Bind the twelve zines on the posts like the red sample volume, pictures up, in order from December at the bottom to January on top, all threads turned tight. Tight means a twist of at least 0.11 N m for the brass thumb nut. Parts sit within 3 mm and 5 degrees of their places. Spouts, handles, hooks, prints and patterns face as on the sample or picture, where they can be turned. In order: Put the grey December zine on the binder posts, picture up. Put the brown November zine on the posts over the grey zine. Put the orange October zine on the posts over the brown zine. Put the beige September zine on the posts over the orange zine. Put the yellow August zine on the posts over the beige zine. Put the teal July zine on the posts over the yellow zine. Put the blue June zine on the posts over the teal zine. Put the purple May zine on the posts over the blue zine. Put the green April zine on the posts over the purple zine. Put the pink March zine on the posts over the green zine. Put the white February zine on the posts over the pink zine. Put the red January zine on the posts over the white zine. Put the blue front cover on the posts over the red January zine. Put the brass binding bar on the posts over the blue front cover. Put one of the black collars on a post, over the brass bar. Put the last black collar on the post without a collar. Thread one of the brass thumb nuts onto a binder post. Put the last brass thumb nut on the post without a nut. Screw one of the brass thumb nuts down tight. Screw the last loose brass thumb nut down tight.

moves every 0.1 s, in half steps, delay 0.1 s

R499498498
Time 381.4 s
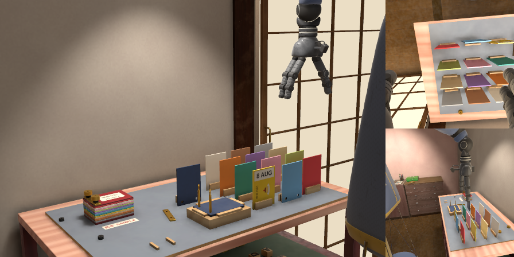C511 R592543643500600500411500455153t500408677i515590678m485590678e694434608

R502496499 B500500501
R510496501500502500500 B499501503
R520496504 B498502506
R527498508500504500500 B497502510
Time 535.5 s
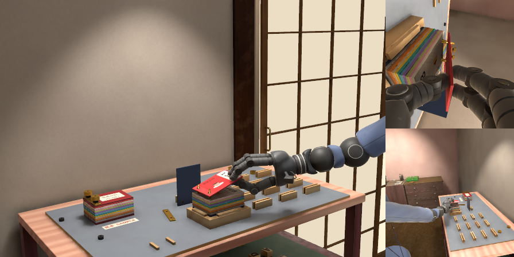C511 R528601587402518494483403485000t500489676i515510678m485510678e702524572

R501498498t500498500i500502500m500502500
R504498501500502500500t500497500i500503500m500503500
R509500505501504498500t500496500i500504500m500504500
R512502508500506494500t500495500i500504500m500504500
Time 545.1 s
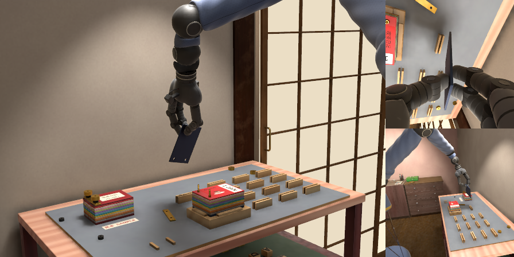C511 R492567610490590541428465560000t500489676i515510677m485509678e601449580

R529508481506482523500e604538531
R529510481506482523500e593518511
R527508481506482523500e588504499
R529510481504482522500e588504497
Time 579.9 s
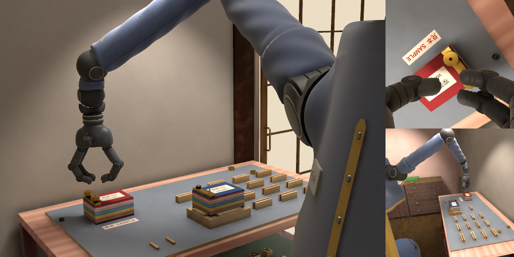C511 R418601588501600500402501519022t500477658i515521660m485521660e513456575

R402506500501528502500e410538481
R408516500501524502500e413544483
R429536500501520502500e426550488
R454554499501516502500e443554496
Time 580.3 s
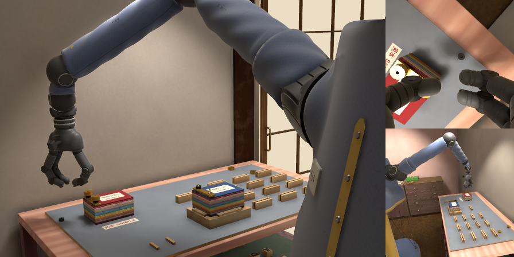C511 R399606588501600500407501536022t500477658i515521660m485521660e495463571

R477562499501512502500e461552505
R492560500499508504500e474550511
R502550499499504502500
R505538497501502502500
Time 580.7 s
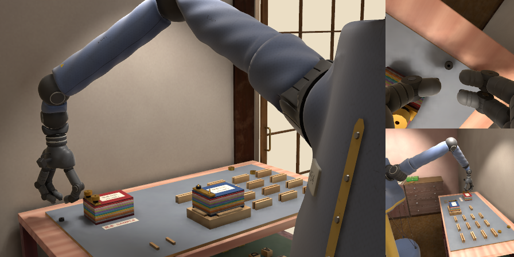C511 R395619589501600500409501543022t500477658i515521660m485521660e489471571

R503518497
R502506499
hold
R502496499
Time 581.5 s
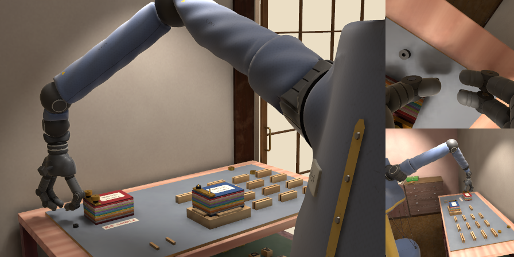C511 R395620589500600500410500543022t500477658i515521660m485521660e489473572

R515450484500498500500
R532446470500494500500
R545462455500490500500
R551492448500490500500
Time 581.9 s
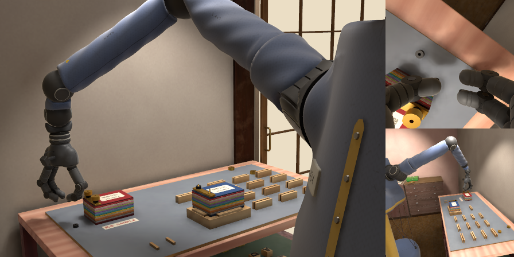C511 R401612583499600500408499539022t500477658i515521660m485521660e497466573

R544524457499492498500e508506509
R529542471499494498500e492518506
R515542484e484524504
R509530492500498500500
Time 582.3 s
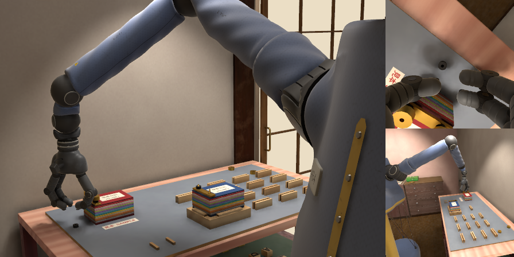C511 R407620577500600500406500535022t500477658i515521660m485521660e498468575

R505514497
hold
hold
hold
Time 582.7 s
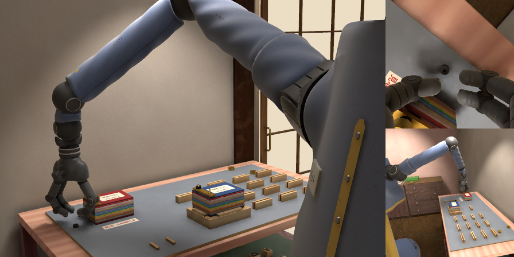C511 R407622577500600500406500535022t500477658i515521660m485521660e498469575

R501496498
hold
R503498497
R506508493
R509518492
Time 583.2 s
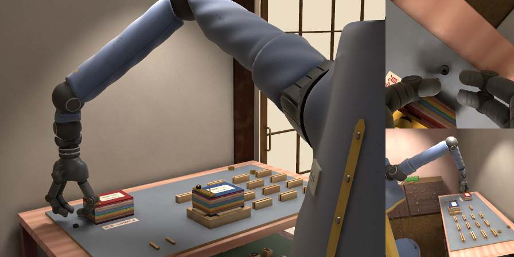C511 R408623576500600500406500535022t500477658i515521660m485521660e498470576

R509526492
R509528492
R506524493
R503516497
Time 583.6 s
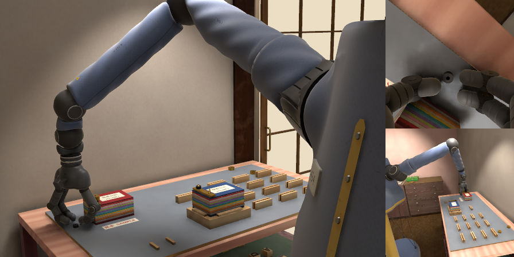C511 R409629575500600500406500535022t500477658i515521660m485521660e496473576

R502508499
hold
hold
R502502499t500501501
Ri500500501
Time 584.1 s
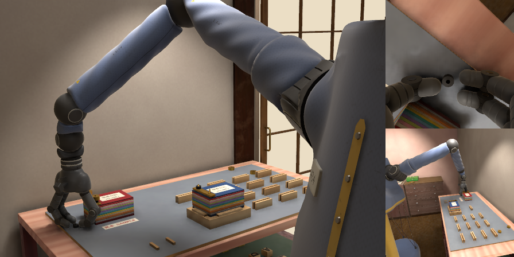C511 R409630575500600500406500535022t500477659i515521660m485521660e496474577

hold
Ri500499501m500500501
R502504499
hold
R504502499
R504496499
R504492499
hold
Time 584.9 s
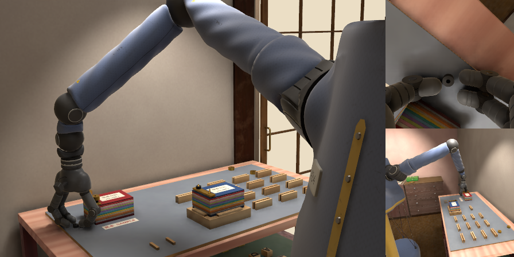C511 R409630575500600500406500535021t500478659i515521661m485521661e496474577

R504496499
hold
R502498499t500504499i500495499m500495499
Rt500505499i500494499m500494499
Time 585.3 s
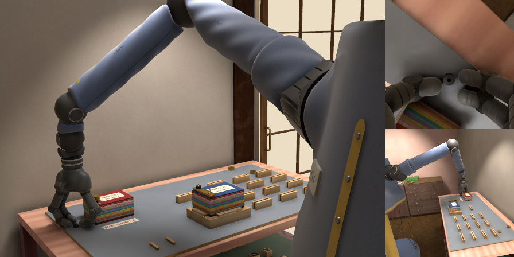C511 R409630575500600500406500535019t500479659i515520661m485520660e497474577

hold
Rt500503500i500495500m500495500
Rt500503500i500495500m500496500
Rt500503500i500495500m500496500
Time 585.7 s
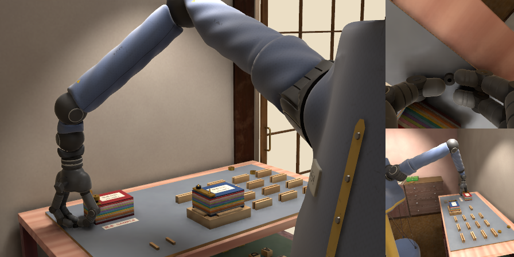C511 R409630575500600500406500535009t500483659i515514660m485514660e497474577

Rt500498500i500501500m500495500
Ri500500499m500495500
Rm500495500
Rt500503499i500498499m500501500
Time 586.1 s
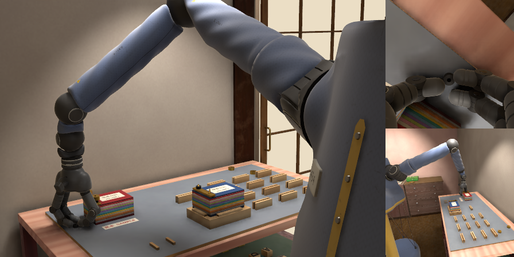C511 R409630575500600500406500535007t500481659i515514660m485508660e496474577

hold
Rm500502499
Ri500497499
hold
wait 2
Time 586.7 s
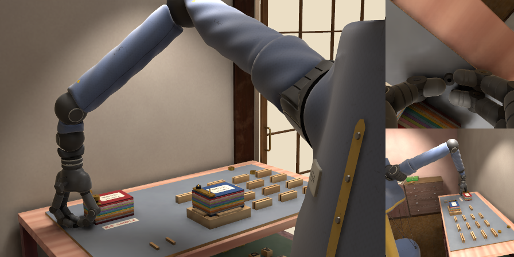C511 R409630575500600500406500535007t500483659i515514660m485510659e497474577

R502494499
R502492499
R502490499
R501488498
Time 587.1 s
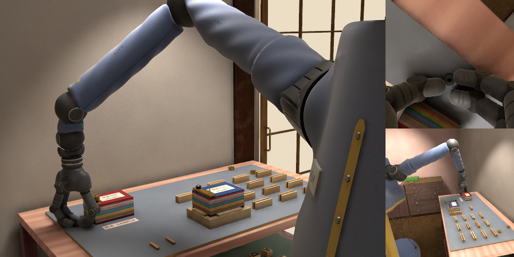C511 R409629575500600500406500535007t500483659i515514660m485510659e497473577

R501486498
hold
R502492499
hold
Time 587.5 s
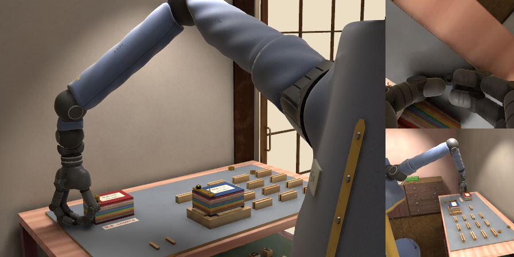C511 R409628575500600500406500535007t500483659i515514660m485510659e497473577

R502496499
R502494499
R502478499e497494495
R501454498e504480493
R501422498500496500500e515464490
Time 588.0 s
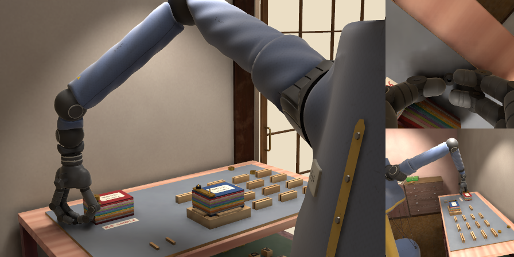C511 R409626576500600500406500535007t500483659i515514660m485510659e499470576

R502398499500490500500e525450487
R515390500500486500500e536444486
R532396499500484500500e542440485
R563424500501482498500e553442489
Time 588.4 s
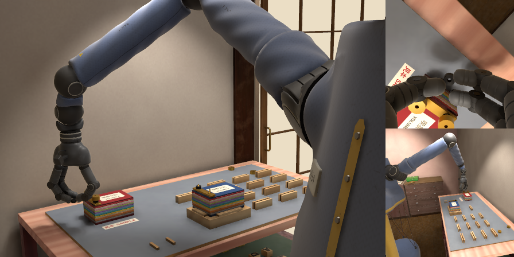C511 R411606576499600500404499528007t500483659i515514660m485510659e508457574

R587454501501482498500e567456499
R606478500501480498500e578474511
R612488502501480498500e583480514
R615494501501478498500e580480511
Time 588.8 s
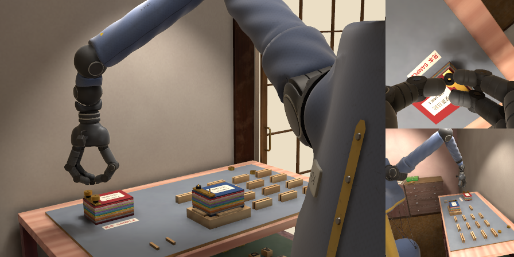C511 R429597576499600500401499514007t500483659i515514660m485510659e527449575

R613494500501478498500e578476504
R613494498501478498500e578474498
R613494498501478498500e577474494
R613494500499476498500e574472489
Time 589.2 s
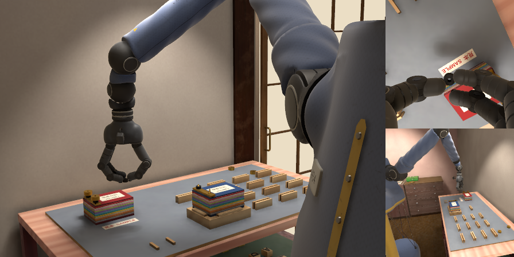C511 R453596576499600501400499498007t500483659i515514660m485510659e545442574

R612492502499478498500e574470484
R614494503501478498500e573470480
R613494500501480498500e571470477
R613492500501482498500e571470473
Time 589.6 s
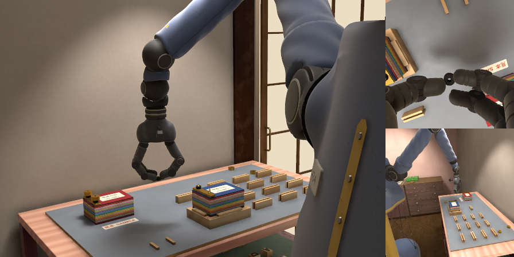C511 R479596577499600500402499480007t500483659i515514660m485510659e562435569

R611492500500482500500e571472471
R608500501500484500500e564480473
R598506500501486498500e556490481
R570518502e544514505
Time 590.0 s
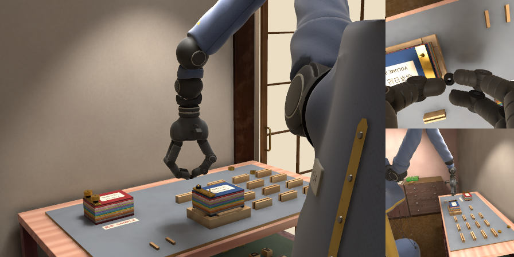C511 R499596577499600500405499470007t500483659i515514660m485510659e578429563

R539524501501496498500e525528522
R516520501
hold
hold
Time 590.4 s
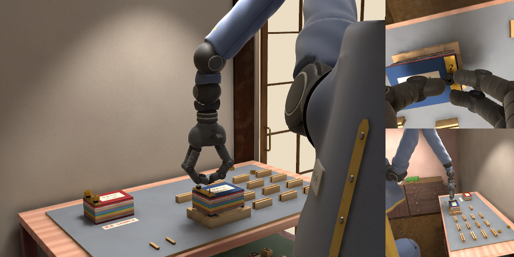C511 R507600578499600500406500467007t500483659i515514660m485510659e582432565

hold
hold
hold
hold
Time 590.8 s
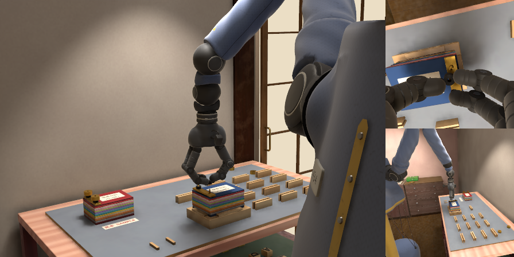C511 R507600578500600500406500467007t500483659i515514660m485510659e581432565

R501498498
hold
R501498498
hold
R501498498
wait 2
R502502488
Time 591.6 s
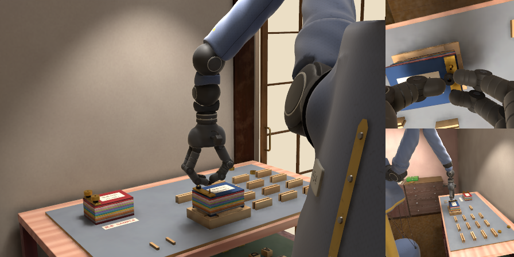C511 R506600578500600500406500467007t500483659i515514660m485510659e581433565

R504508480
R503510484
R502508494
R501506498
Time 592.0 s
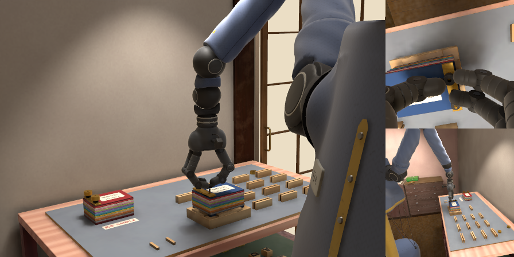C511 R507602575500600500406500467007t500483659i515514660m485510659e580434566

R501506498
R501506498
R502506499
R502508499
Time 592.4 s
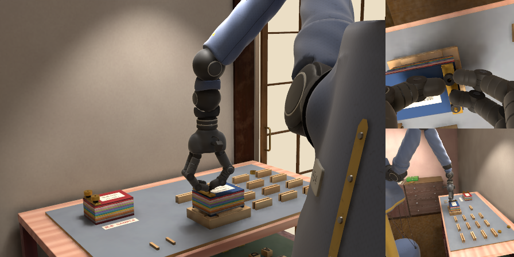C511 R507604575500600500406500467007t500483659i515514660m485510659e580435568

R501508498
R501506498
R501502498
R501500498
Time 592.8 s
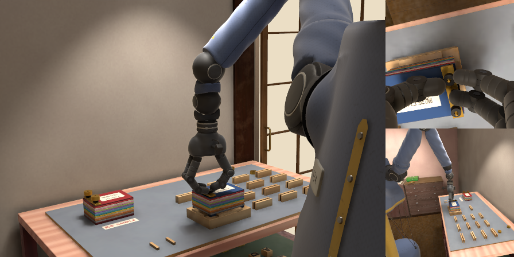C511 R507606575500600500406500467007t500483659i515514660m485510659e579436569

hold
hold
hold
Rt500501499i500499499
R502500499t500501500i500499500
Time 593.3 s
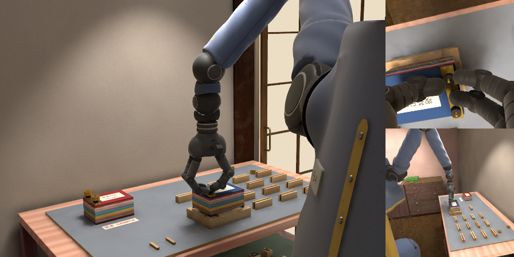C511 R507606575500600500406500467007t500483659i515514660m485510659e579436569

Rt500498500i500502500m500502500
R501496498t500499500i500501500m500501500
R501478498t500498500i500502500m500502500
R503462505500496500500t500496500i500504500m500506500
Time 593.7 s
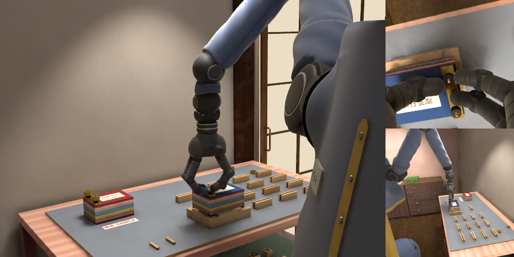C511 R507605575500600500406500467009t500482659i515515660m485511659e579436568

R510460536500482500500t500491500i500510500m500513501
R516472572500468500500m500512501
R520490596500456500500t500495500e496498499
R520506606500446500500e483506509
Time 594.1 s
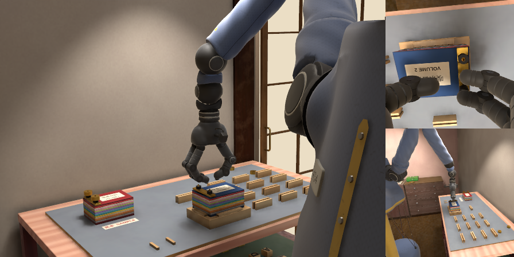C511 R509599588500600500415500448028t500473659i515524660m485523660e582432565

R522512609500440500500m500502500e474512517
R520512606502436501500e469514520
R521512604502430501500e463516520
R522512607502428501500e458518521
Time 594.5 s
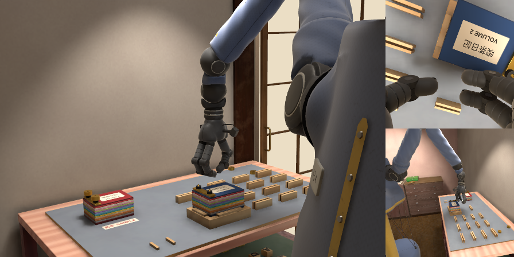C511 R514603611500600499447499415030t500473659i515525660m485525660e576434567

R522512607502424501500e453522524
R522512607504422501500e448524526
R522514607504420501500e444528527
R522512607504420501500e441532530
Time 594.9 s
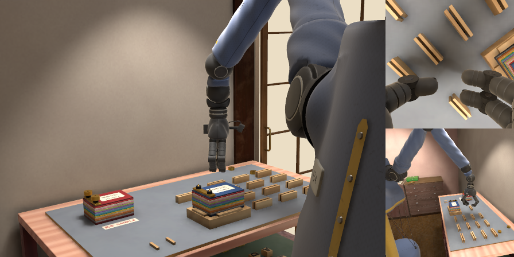C511 R518606634500600499501499400030t500473659i515525660m485525660e566437571

R522512607502420501500e438540534
R524512607502420501500e440546534
R522514607501420502500e441554537
R522512607503420503500
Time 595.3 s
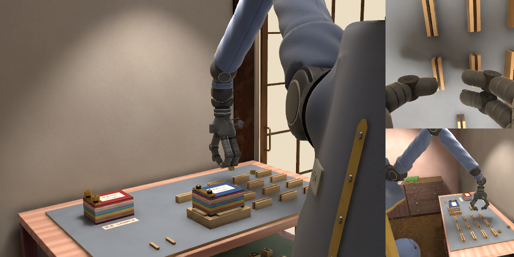C511 R523609657500600499556499417030t500473659i515525660m485525660e554445577

R522512607504422501500
R523514605504426501500
R524514607502428501500
R524512607502432501500
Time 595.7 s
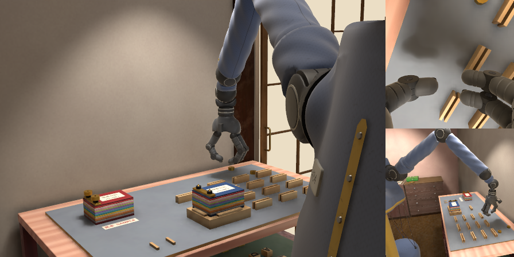C511 R527612680500600499591499459030t500473659i515525660m485525660e544457584

R522512607503436503500
R523514605503440503500
R523520597502448501500
R519526585502456501500
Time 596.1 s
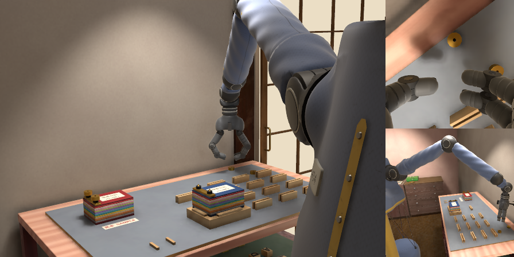C511 R532616703501600499600499502030t500473659i515525660m485525660e541477593

R512530558504470501500
R507530531503484503500
R503518509
R502506501502498501500
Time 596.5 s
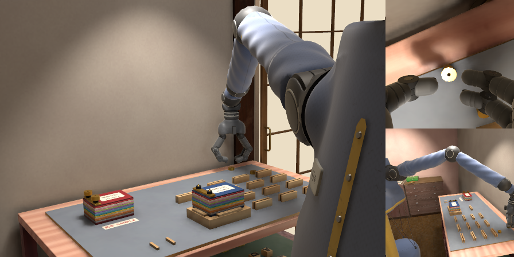C511 R534622712500600499599500517030t500473659i515525660m485525660e543489598

R501498498
hold
hold
R501510498
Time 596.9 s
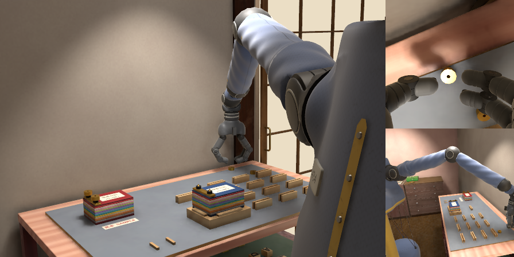C511 R534622712500600500599500517030t500473659i515525660m485525660e542490598

R498522499
R496528499
R496526499
R499522496
